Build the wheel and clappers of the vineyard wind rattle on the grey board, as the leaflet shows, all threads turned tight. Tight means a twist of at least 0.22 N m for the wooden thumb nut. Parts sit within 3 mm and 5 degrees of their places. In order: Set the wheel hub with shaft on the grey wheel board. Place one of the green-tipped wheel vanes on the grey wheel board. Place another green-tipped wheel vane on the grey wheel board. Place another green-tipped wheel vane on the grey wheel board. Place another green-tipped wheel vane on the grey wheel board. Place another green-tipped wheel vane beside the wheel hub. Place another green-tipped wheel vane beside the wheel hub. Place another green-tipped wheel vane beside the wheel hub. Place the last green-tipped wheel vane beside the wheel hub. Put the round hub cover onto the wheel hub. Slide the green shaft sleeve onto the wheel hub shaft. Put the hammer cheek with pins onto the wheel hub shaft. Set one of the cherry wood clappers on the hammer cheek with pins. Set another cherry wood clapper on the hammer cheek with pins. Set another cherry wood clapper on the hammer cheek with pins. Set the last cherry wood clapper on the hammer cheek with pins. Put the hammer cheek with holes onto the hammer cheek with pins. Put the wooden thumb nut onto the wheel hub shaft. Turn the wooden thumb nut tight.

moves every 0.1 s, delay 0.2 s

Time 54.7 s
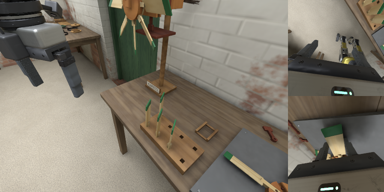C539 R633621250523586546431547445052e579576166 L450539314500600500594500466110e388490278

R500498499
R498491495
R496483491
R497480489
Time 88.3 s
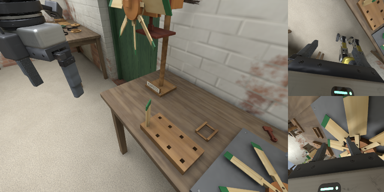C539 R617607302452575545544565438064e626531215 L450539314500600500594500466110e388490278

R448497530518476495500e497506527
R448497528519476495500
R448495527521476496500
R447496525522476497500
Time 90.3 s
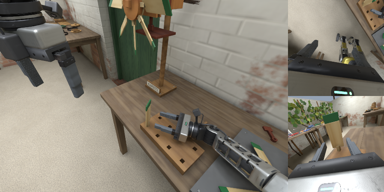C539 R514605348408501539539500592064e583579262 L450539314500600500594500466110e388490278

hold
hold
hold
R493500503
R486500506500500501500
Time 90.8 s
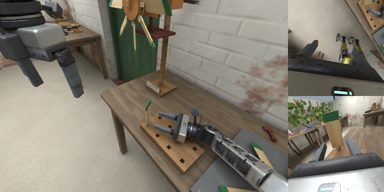C539 R513606349408500539539500592064e581579262 L450539314500600500594500466110e388490278

R482499507
R483500507500500501500
R487500506
R490500504
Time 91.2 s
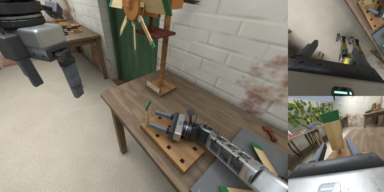C539 R508606351408499539539500592064e577579265 L450539314500600500594500466110e388490278

R494500502
hold
hold
R500500500500500500460
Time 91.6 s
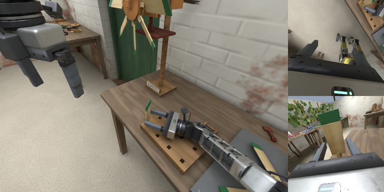C539 R503606353408499539539500592064e572579267 L450539314500600500594500466110e388490278

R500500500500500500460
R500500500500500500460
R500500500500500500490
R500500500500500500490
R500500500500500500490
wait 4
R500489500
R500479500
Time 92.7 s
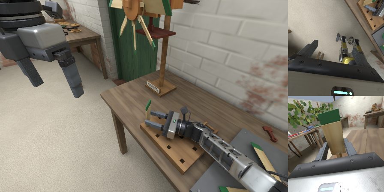C539 R503606353408499539539500592050e572579267 L450539314500600500594500466110e388490278

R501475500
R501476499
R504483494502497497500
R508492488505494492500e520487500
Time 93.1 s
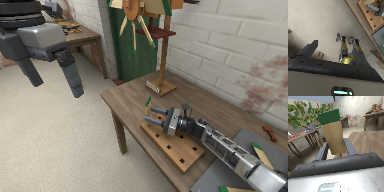C539 R503600353408499539539500592051e577578266 L450539314500600500594500466110e388490278

R513498481509490487500e525483500
R518502474511486483500e527480499
R523506467512483479500e530475497
R527508462513480477500e531471496
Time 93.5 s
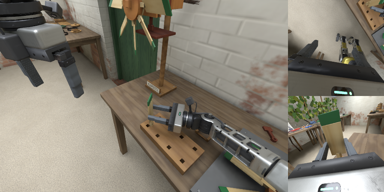C539 R507594348405507531530489595050e586572266 L450539314500600500594500466110e388490278

R530510460513479476500
R532511460512479475500
R535511460510479475500
R537511459508479475500
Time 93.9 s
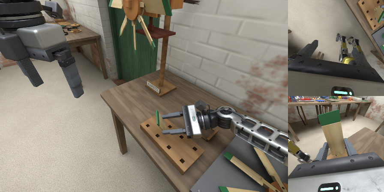C539 R518597332407536508495466594050e600560264 L450539314500600500594500466110e388490278

R538511459507479476500
R540511459506479476500
R542510459505480476500e516474487
R543509460505481477500e515475485
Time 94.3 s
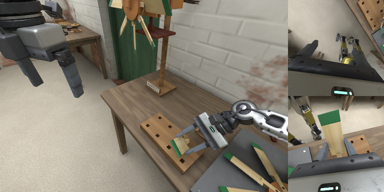C539 R534602313428568489454463581050e610548259 L450539314500600500594500466110e388490278

R544509460504481478500e513479484
R545508459502481478500
R546507460502482478500
R546506460502483479500
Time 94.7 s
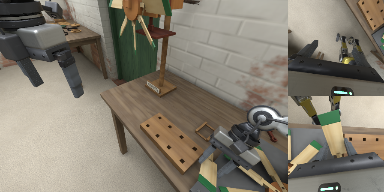C539 R553606295461589479422480560050e617538252 L450540314500600500594500466110e388490278

R547505459502484480500
R548504460502485480500
R548503460501485480500e509493468
R547503460501486481500e508495463
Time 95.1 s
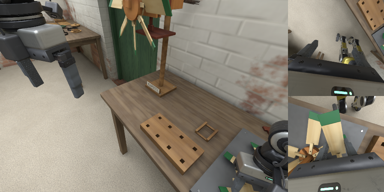C539 R573609277497597477407506537050e622533240 L450540314500600500594500466110e388490278

R545504462502488482500e506499459
R543505464502489483500
R536507471502491486500
R528508479501494490500
